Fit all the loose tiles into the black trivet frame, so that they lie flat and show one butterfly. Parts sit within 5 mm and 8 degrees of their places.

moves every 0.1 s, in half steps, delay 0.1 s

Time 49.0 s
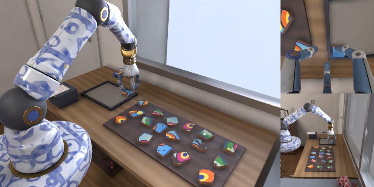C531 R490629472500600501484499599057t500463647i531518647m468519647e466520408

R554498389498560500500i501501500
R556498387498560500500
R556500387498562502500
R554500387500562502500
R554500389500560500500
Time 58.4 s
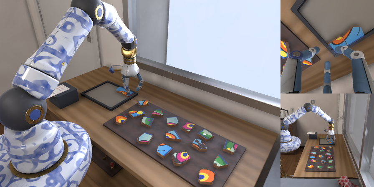C531 R491629476499600500552500585049t500467647i528516647m472516647e461523414

R550504437500600500500
R547508443500594500500
R540512454498576500500
R527516468498552500500
R513514480500528500500
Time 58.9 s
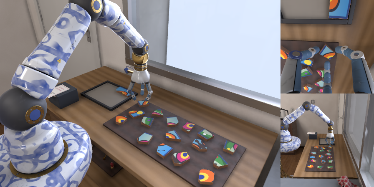C531 R502631462500600500597500526049t500467647i528516647m472516647e461521411

R505510491500512500500
hold
R500502502
hold
hold
hold
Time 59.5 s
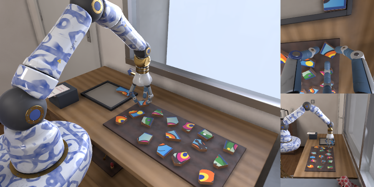C531 R502633461500600500598500521049t500467647i528516647m472516647e461521412

R500500500
R502504502500502500500
R502508502
R502510502
R502508502
R500508500
R500508500
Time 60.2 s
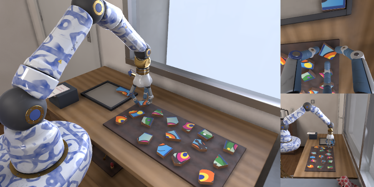C531 R503635462500600500598500520049t500467647i528516647m472516647e462523413

R500508500
R500510500t500505500i495497500m505497500
R500510500
R500506500500502500500t500505500i495497500
Rt500501499i498499499m502499499
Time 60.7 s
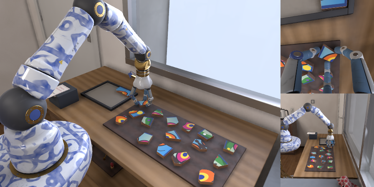C531 R503637462500600500598500520041t500471647i525514647m475515647e463524414

Rt500503499i495497498m505497498
hold
Rt500504499
Ri495497498
hold
R500494500m505497498
R500482500
R498468500500496500500
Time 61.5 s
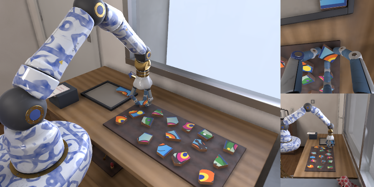C531 R503637462500600500598500519038t500472646i523513646m476513646e462523413

R498456500500492500500
R493458505500480500500
R484474512500462500500
R473488518500442500500
R466494523500424500500
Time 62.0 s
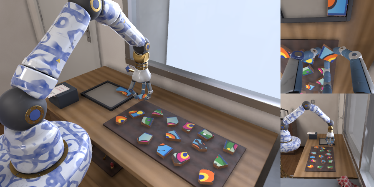C531 R501628463500600500594500535038t500472646i523513646m476513646e461519411

R462498524500412500500
R461500526500408500500
R461500526500408500500
R461498526500410500500
R460498524500408500500
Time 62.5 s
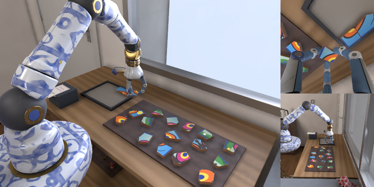C531 R490628470500600500533500594038t500472646i523513646m476513646e461520410

R460500524500408500500
R462502524502410500500
R463506527502414500500
R468514523500424500500
R475520516500442500500
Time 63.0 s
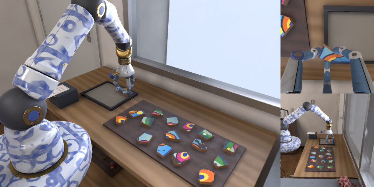C531 R480629477500600500453500588038t500472646i523513646m476513646e463523412

R483520507500464500500
R491516503500484500500
R498512502500494500500
hold
hold
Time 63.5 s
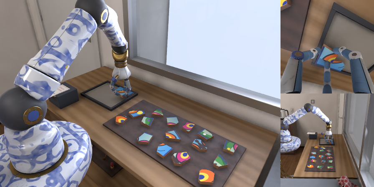C531 R477634479500600499433500574038t500472646i523513646m476513646e464525413

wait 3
R498502500
R498504500
R498508500500502500500
R498510500
R500508500
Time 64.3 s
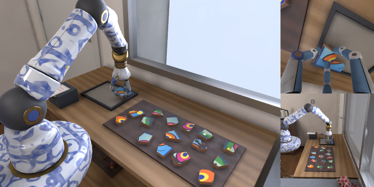C531 R477635479500600500433500575038t500472646i523513646m476513646e464525414

R502504500500498500500
R502502500
R502500502
Rt500504499i495498499m505498499
hold
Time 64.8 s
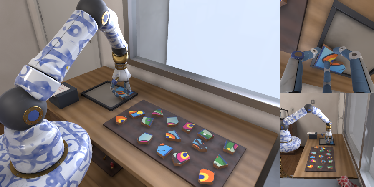C531 R477636479500600500433500574038t500472646i523513646m477513646e464526414

Rt500502499i498499499m502499499
Rt500499500i500499500m500499500
Ri501500500m499500500
Rt500498500i501501500m499501500
Ri501501500m499501500
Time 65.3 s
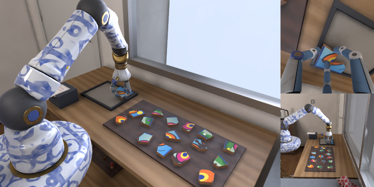C531 R477636479500600500433500574040t500471646i525513647m476514647e464527414

hold
Ri501501500m499501500
Ri501501500m499501500
Rt500499500i501501500m499501500
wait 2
R497496506501498494500
R492494511504498488500
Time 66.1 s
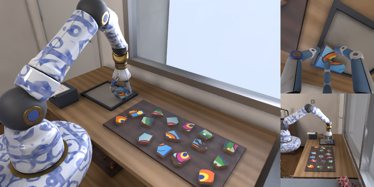C531 R477636479500600500433500574045t500469646i526515647m474515647e464526414

R485492516505500481500
R483494518504500476500
R485494516503500478500
R488496512505500483500
R495502507
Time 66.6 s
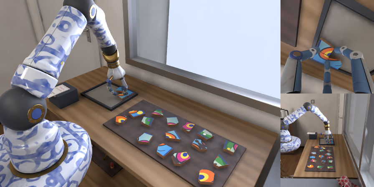C531 R474634483518598504433509574045t500469646i526515647m474515647e454523418

R498508502501500496500
R502510500
R502508498
R504506499
R507502497
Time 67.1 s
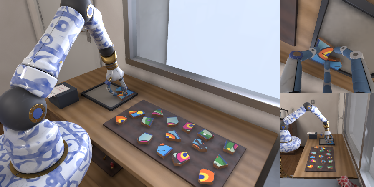C531 R475636484521598504434511574045t500469646i526515647m474515647e452524419

R509500497
R509500495
hold
hold
hold
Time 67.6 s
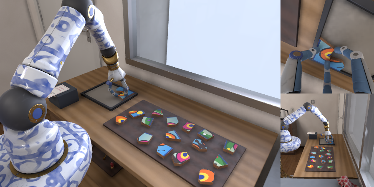C531 R476636483521598504434511574045t500469646i526516647m474515647e453524419

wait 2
R502490500499500506500
R504478501498500512500t500497500i503501499m497502500
R507468495497502520500t500494500i506503500m494503500
R510466485494510523500
R526474464496528524500
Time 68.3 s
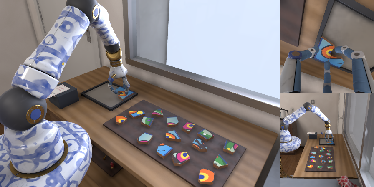C531 R477631482511599502434505575052t500465646i530517646m471517647e457523416

R540486437499546518500
R554492411500566510500
R563496392499580504500
R569500383500586502500
R569500381498588500500
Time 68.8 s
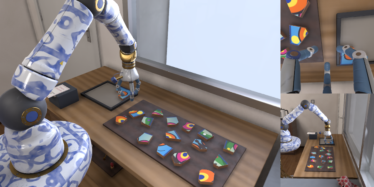C531 R491629458500600501492499600058t500463646i532518647m468518647e464514401

R569498383498588500500
R569498383498588500500
R569500381498588502500
R569500381498588502500
R569500381498588500500
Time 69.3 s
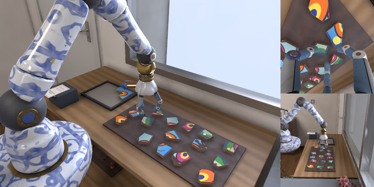C531 R510629426499600500569500573058t500463646i532518647m468518647e467508390

R569500381498588500500
R569500381500588500500
R569500383500588500500
R569500383498588500500
R569500381498588500500
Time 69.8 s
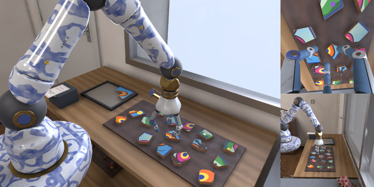C531 R527629397499600501600501506058t500463646i532518647m468518647e471508382

R569500381498586498500
R567500381498586498500
R566504385498584500500
R561510394498580500500
R547514416498564498500
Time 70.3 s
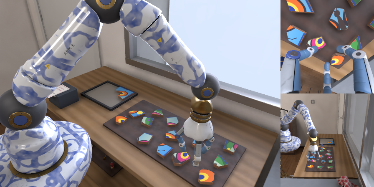C531 R545629366499600500573501432058t500463646i532518647m468518647e482514375

R534516440498546498500
R519514467500524498500
R508512487500510500500
R502506498
hold
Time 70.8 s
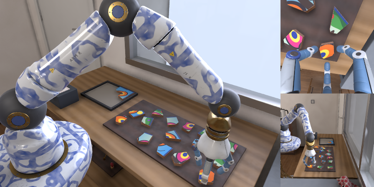C531 R552633355499600500550501413058t500463646i532518647m468518647e490522372

hold
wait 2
R500502500
R500506500
R500510500
R498510500500502500500
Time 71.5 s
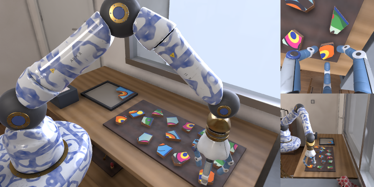C531 R552634355500600500550500413058t500463646i532518647m468518647e490522372

R498510500
R500510500
R500510500t500504500i495497500m504498500
R500510500
R500508500t500504500m504498500
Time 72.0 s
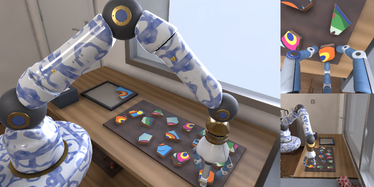C531 R551637355500600500549500413052t500466646i529517647m470517647e491524372

Rt500504500i496498500m504498500
Rt500501500i498499499m502499499
Rt500503499i495497498m505497498
hold
Rt500504499i495497499m505497499
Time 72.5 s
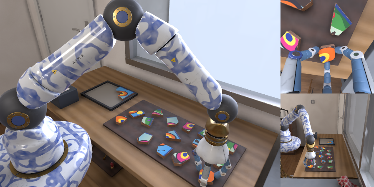C531 R552637355500600500549500413047t500468646i527515646m473516646e491524372

R500500500
R500494500
R500482500
R497468504500498500500
R495456509500494500500
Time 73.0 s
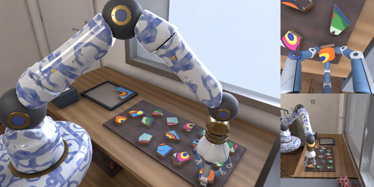C531 R551634355500600500550500413047t500468646i526515647m473516646e490522372

R484458526500484500500
R468472552500470500500
R451486579500454500500
R437494604500440500500
R427498616500432500500
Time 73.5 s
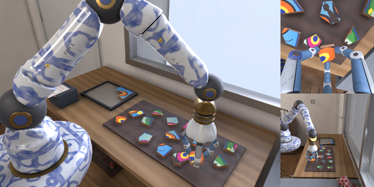C531 R543628368500600500571500430047t500468646i526515647m473516646e482515375

R425500620500430502500
R424500622500428502500
R424498622500428502500
R424498622502428502500
R424498622502428502500
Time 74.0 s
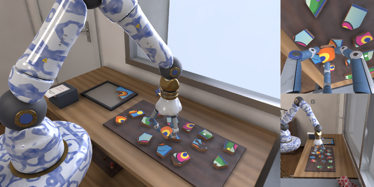C531 R523628401500600499599500489047t500468646i526515647m473516646e469508384

R425500620500430500500
R424500622500428500500
R424500622502428502500
R424500622502430502500i496496498m504496498
R425500620502430500500
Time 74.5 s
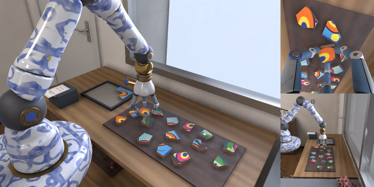C531 R502628434500600499584500554047t500468646i526515647m473516646e461507394

R425498620502428500500
R425500620502428500500e493528543
R424500622502430500500
R427502618502432500500
R428508614502432500500
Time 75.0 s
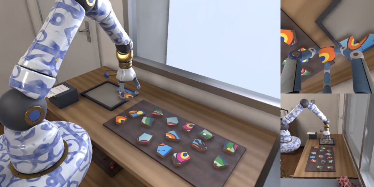C531 R480628469500600500527500596046t500467646i526514646m473515646e457516409

R438514598502442500500i496497499m503497499
R452520575502456500500
R470522548502472500500
R486518522500486500500
R497510506
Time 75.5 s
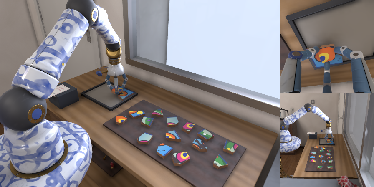C531 R469632487500600500491500600047t500468646i526515646m473515646e455526419

R500504500502500500500
hold
hold
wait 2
R498500500
R494500499
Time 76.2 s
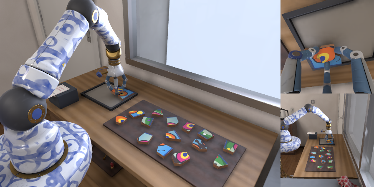C531 R468633487500600500490500600047t500467646i526515646m473515646e455527420

R494502501
R496502501
R498506500
R500508498
R502506500
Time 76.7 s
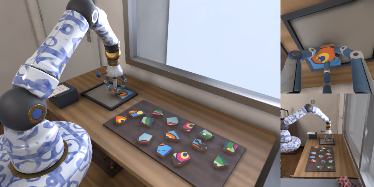C531 R467634487500600500490500600047t500467646i526515646m473515646e455527421

R502504502
R502502502
hold
Rt500502500i498498500m502499500
Rt500501500i499500500m500500501
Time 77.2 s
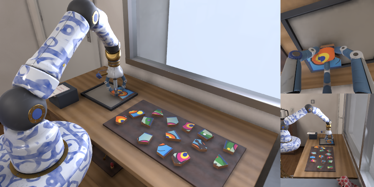C531 R468636487500600500490500600047t500467646i526515646m473515646e455528421

Rt500499500i501501500m499500500
Rt500498500i502501500m498501500
hold
Ri503501500
R500500500i502502500m499501500
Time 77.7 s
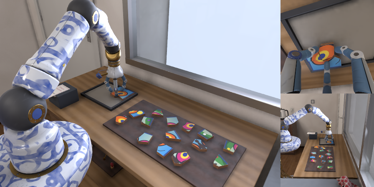C531 R468636487500600500490500600052t500465647i529516647m470516647e455528421

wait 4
Rm500501500
hold
hold
R500490500
R500480500t500502500i498499500m502499500
R505472495t500504499i495497499m504497499
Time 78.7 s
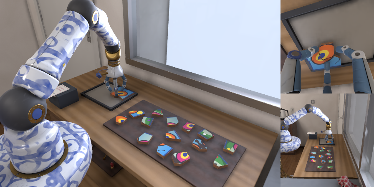C531 R468634488500600500490500600053t500465647i530517647m470518647e455528421

R512468488t500502500i498499500m502499500
R527476468500504500500
R547486447500508500500
R566494425500512500500
R579496409500516500500
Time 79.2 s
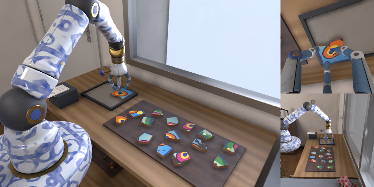C531 R475629479500600501494499600048t500467647i528516647m472516646e457522415

R586498402498516500500
R588498400498516500500
R588500400498516500500
R586500400500516500500
R588500402500516500500
